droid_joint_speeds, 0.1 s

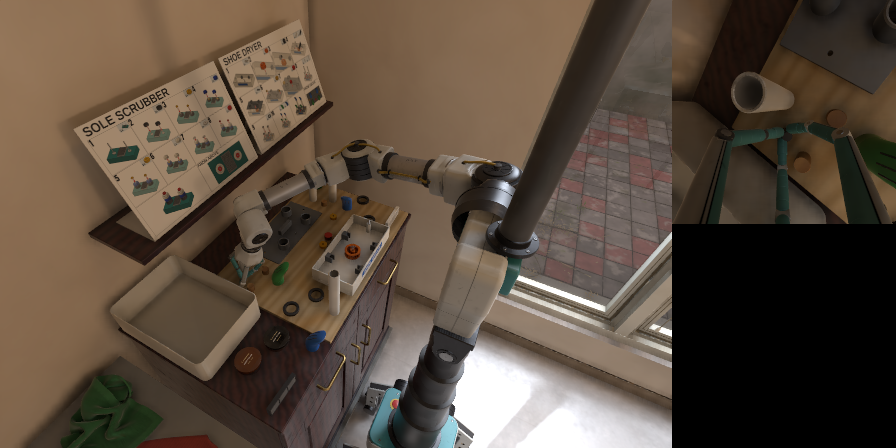R joints 78 17 -96 69 -115 66 59, 672 6 27, 34 0 -94, -94 0 -34, 8, tips 0 -6 196, 12 4 198, -11 3 198. Torso joints 496. Base. Camera 44 551 1019, 33 -64 -69, -89 -46 0

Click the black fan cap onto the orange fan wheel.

[0.15, 0.20, 0.04, 0.38, 0.02, 0.08, 0.05, 1.00, 0.000, 0.000, 0.000, 0.000, 0.000, 0.000, 0.000, 0.000, 0.000, 0.000, 0.000, 0.000, 0.00]
